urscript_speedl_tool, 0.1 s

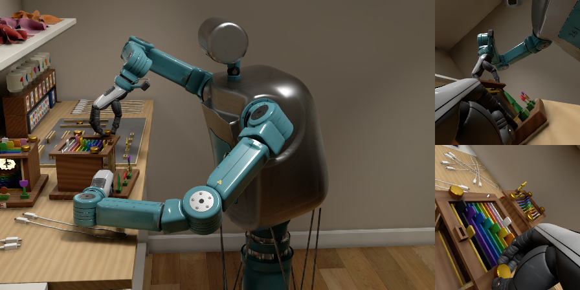R -330 485 1706, 1 100 0, -93 1 -36, 17, tips 15 31 124, 24 63 125, 6 64 125. L -296 610 1516, 0 64 77, 0 77 -64, 0, tips 21 -44 81, 17 -51 125, 6 -44 75. Base. Camera 638, 0 30 96, 100 -1 0

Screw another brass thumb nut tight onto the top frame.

speedl(in_tool([0.001, 0.005, 0.000, -0.03, -0.01, 1.85]), a=5) # right
rq_move(246) # right
set_thumb([-0.005, -0.047, 0.011]) # right
set_index([0.004, 0.022, 0.005]) # right
set_middle([0.007, 0.033, 0.011]) # right
speedl(in_tool([0.000, 0.000, 0.000, 0.00, 0.00, 0.00]), a=5) # left
rq_move(255) # left
set_thumb([0.000, 0.000, 0.000]) # left
set_index([0.000, 0.000, 0.000]) # left
set_middle([0.000, 0.000, 0.000]) # left
set_base([0.000, 0.000, 0.00])
